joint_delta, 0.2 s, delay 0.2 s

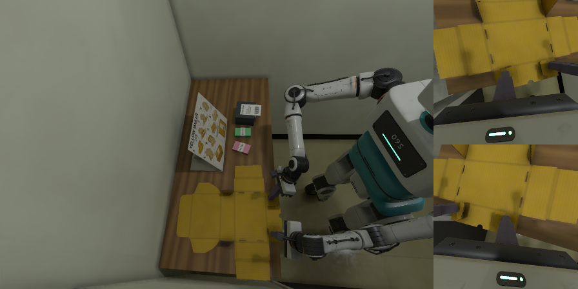R joints 71 22 -97 98 -132 66 -86, 496 -5 22, 38 18 -91, -9 -97 -23, 0. L joints 22 -1 -1 98 17 -102 -6, 526 157 34, 29 -30 -91, -25 -94 23, 0. Torso joints 392. Base. Camera 686 261 1061, 2 -51 -86, -98 15 -11

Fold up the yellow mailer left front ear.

R534515509538538555505500 L530515497505488470508501 B500500500
